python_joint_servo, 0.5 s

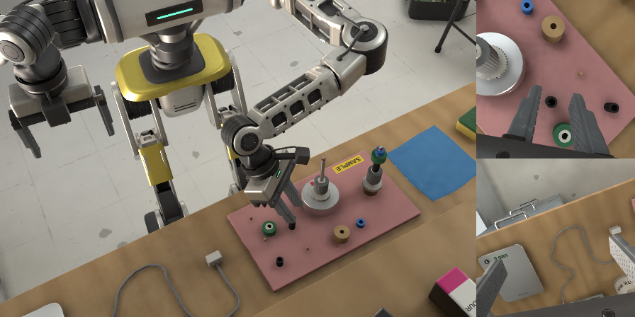R joints 129 55 -96 106 -61 108 -126, 368 -246 338, 0 0 -100, 0 100 0, 110. L joints 87 19 -99 97 -118 97 124, 484 98 83, 34 34 -87, 70 -71 0, 31. Torso joints 380. Base. Camera 992 -152 970, -59 17 -79, 35 94 -6
right.servo_j([2.248, 0.967, -1.682, 1.853, -1.065, 1.886, -2.194])
right.gripper.move(0.110)
left.servo_j([1.514, 0.335, -1.726, 1.698, -2.065, 1.692, 2.161])
left.gripper.move(0.031)
torso.move(0.380)
base.move(0.000, 0.000, 0.000)

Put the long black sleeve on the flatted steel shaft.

left.servo_j([1.436, 0.322, -1.775, 1.659, -2.144, 1.628, 2.195])
left.gripper.move(0.024)
